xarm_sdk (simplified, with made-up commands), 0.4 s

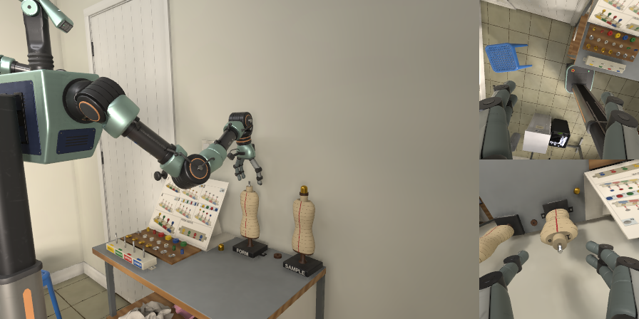R 590 -407 308, 20 -4 -98, 33 94 3, 89, tips 0 -57 146, 12 49 146, -12 50 147. L 314 326 488, 0 0 -100, 0 -100 0, 126, tips 0 75 145, 12 -74 147, -12 -74 147. Base. Camera -498 -995 591, 85 50 -16, 50 -87 -2
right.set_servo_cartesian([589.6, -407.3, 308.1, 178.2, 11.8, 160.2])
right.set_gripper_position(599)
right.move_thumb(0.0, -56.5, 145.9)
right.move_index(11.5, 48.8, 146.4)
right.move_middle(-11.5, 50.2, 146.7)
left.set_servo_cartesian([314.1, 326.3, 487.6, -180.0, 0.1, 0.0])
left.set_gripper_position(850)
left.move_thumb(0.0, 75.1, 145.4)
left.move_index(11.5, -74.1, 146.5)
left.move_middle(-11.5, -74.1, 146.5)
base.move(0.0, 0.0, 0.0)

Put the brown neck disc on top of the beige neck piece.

right.set_servo_cartesian([590.9, -465.1, 318.4, 175.8, 15.2, 144.3])
right.set_gripper_position(391)
right.move_thumb(0.0, -43.5, 143.7)
right.move_index(11.5, 29.7, 130.7)
right.move_middle(-11.5, 29.7, 131.0)
left.set_servo_cartesian([314.2, 326.5, 487.6, -180.0, 0.1, 0.0])
base.move(-0.1, -0.1, 0.0)
